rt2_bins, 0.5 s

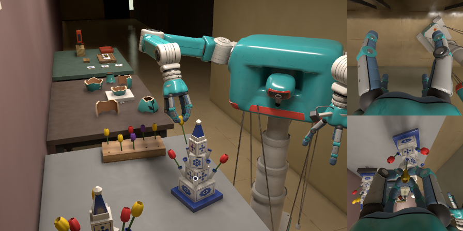R 535 -236 251, 27 34 -90, -7 94 34, 17, tips 0 -15 123, 16 0 123, 0 15 123, -14 0 123. L 520 218 249, 0 0 -100, 0 -100 0, 126, tips 0 73 123, 73 0 123, 0 -73 123, -73 0 123. Base. Camera 1396 175 679, -82 -41 -40, -45 89 0

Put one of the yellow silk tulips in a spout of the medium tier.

0 132 136 108 128 128 128 251 128 128 128 128 128 128 128 128 128 128 128 128 128 128 128 128 128 128 0 128 128 128 128 128 128 128 128 128 128 128 128 128 128 128
